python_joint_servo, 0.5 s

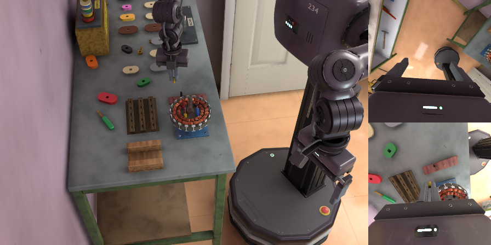R joints 88 72 -110 114 -70 -9 79, 385 -324 142, 0 0 -100, -78 63 0, 7. L joints -17 139 18 92 -80 46 112, 458 406 469, 0 0 -100, 0 -100 0, 110. Torso joints 833. Base. Camera 952 705 1269, -33 -56 -76, -85 53 -3
right.servo_j([1.544, 1.253, -1.921, 1.985, -1.221, -0.157, 1.383])
right.gripper.move(0.007)
left.servo_j([-0.298, 2.432, 0.306, 1.606, -1.399, 0.806, 1.952])
left.gripper.move(0.110)
torso.move(0.833)
base.move(0.000, 0.000, 0.000)

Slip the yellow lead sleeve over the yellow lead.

right.servo_j([1.594, 0.906, -1.859, 1.924, -1.307, -0.083, 1.724])
right.gripper.move(0.004)
left.servo_j([-0.295, 2.430, 0.306, 1.609, -1.399, 0.805, 1.953])
